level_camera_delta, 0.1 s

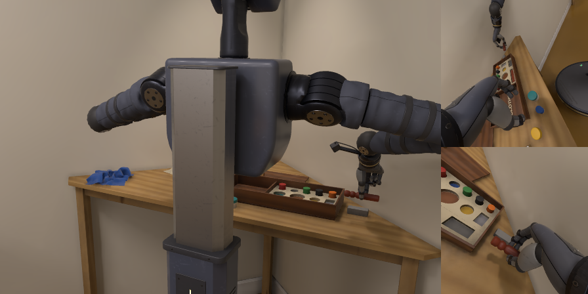R 475 448 1206, 0 100 -1, 45 1 89, 16, tips 16 31 124, 24 62 125, 6 62 126, -10 42 56, -22 42 51. L -21 357 1363, 0 100 0, -96 0 27, 46, tips 15 -16 124, 23 -77 126, 6 -77 125, -10 -40 66, -21 -39 60. Base. Camera 550, 0 24 97, 100 -1 0

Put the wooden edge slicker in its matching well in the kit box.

R478494513497500502485t502520493i499490497m499489495r500500500l501499501 L500500500500500500499t500500500i500500500m500500500r500500500l500500500 B500500500
